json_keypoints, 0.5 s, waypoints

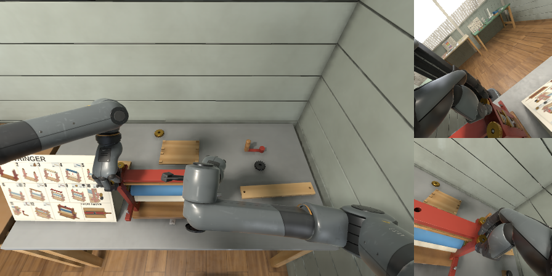R 423 -6 283, 0 0 -100, 95 -32 0, 15, tips 17 31 123, 25 63 124, 6 63 124, -14 42 56. L 424 296 285, 0 0 -100, 100 -5 1, 13, tips 20 -30 123, 25 -59 124, 6 -61 125, -14 -43 56. Base. Head 0 50. Camera 127 1 851, 64 0 -77, 0 -100 0
{"right": {"points": [423.6, -5.6, 403.1, 406.3, -0.3, 283.1, 439.8, -11.6, 283.0], "thumb": [16.8, 30.9, 123.2], "index": [24.9, 62.6, 124.3], "middle": [5.6, 62.9, 123.9], "ring": [-13.5, 42.3, 56.3]}, "left": {"points": [422.9, 296.1, 404.7, 440.2, 294.9, 284.7, 406.8, 296.4, 284.6], "thumb": [19.6, -30.2, 123.2], "index": [24.6, -59.1, 123.9], "middle": [5.6, -61.3, 124.6], "ring": [-13.5, -42.6, 56.1]}, "base": [0.0, 0.0, 0.000], "head": [-0.002, 0.881]}

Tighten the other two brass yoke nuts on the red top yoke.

{"right": {"points": [424.4, -6.4, 409.1, 406.9, -1.3, 289.2, 440.7, -12.4, 289.1], "thumb": [16.8, 29.6, 123.3], "index": [24.9, 63.8, 124.4], "middle": [5.6, 64.0, 124.0], "ring": [-13.3, 41.8, 56.6]}, "left": {"points": [424.0, 295.3, 411.9, 441.4, 294.1, 292.0, 407.7, 295.5, 291.8], "thumb": [19.2, -29.0, 123.3], "index": [24.7, -60.6, 124.2], "middle": [5.6, -62.8, 124.7], "ring": [-13.3, -41.9, 56.7]}}
